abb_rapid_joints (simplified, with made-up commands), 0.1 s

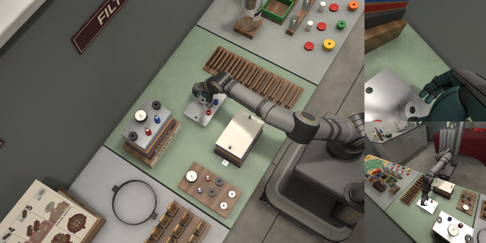R joints 129 -57 115 71 53 51 -7, 622 144 857, -11 0 -99, 99 -6 -11, 34, tips 13 17 104, 18 63 106, 3 63 105. Torso joints 430. Base. Camera 220 682 2215, 28 -28 -92, -83 -56 -8
MoveAbsJ [128.9,-56.7,115.3,70.6,53.3,50.6,-6.9], v10, fine, tool0;
g_MoveTo 33.6;
Set_thumb [12.9,16.5,104.3];
Set_index [17.6,62.8,105.5];
Set_middle [3.2,62.6,105.3];
Set_torso [430.0];
Set_base [0.0,0.0,0.0];

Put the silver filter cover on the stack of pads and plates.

MoveAbsJ [129.3,-57.1,115.8,70.7,53.8,49.9,-7.2], v40, fine, tool0;
g_MoveTo 34.0;
Set_thumb [13.2,16.9,104.5];
Set_index [17.4,63.1,105.3];
Set_base [-0.1,0.1,0.0];
